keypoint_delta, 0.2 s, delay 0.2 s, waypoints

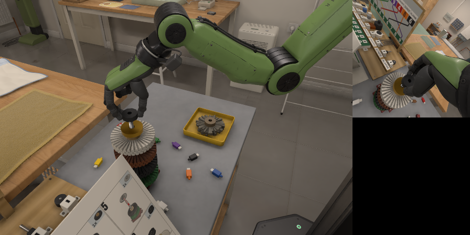R -118 343 442, -3 100 1, -100 -3 -7, 29, tips 15 19 124, 24 64 125, 6 62 126, -10 42 56. Camera 594, -1 63 78, 100 1 0

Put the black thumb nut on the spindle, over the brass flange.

R500511500486500500515501502t501512498i499495499m500494498r500500500
